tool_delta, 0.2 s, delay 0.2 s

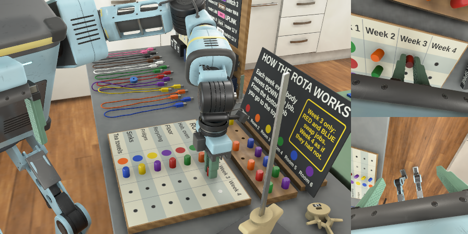R -247 264 356, 0 100 0, -69 0 -72, 110. L 83 529 632, 0 100 0, 29 0 -96, 16. Base. Camera 1307, -1 51 86, 100 1 0

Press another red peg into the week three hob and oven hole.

R500500500 L500500500500500500514 B500500500
